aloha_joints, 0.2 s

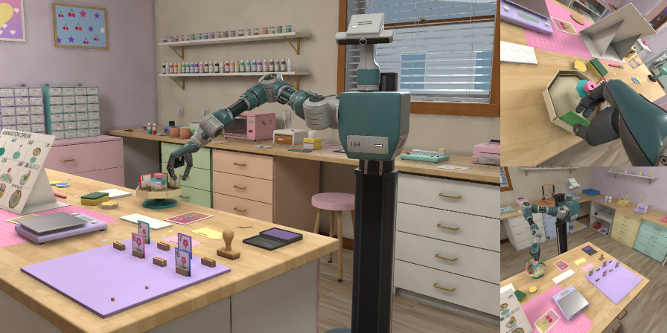R joints 66 131 -94 112 54 -36 67, 210 -655 107, 6 -7 -100, 52 -85 9, 17, tips 15 31 125, 23 63 126, 6 62 125, -10 42 57, -22 41 53. Torso joints 630. Base. Camera 1744 473 459, -87 -47 -16, -48 88 0
[1.156, 2.285, -1.639, 1.956, 0.941, -0.626, 1.164, 0.18, 0.015, 0.031, 0.125, 0.023, 0.063, 0.126, 0.006, 0.062, 0.125, -0.010, 0.042, 0.057, -0.022, 0.041, 0.053, 0.630, 0.000, 0.000, 0.000]

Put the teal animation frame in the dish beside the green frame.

[1.119, 2.315, -1.539, 1.973, 1.049, -0.665, 1.089, 0.27, 0.015, 0.026, 0.124, 0.024, 0.067, 0.126, 0.006, 0.067, 0.126, -0.010, 0.041, 0.061, -0.021, 0.040, 0.057, 0.629, 0.000, 0.000, 0.000]
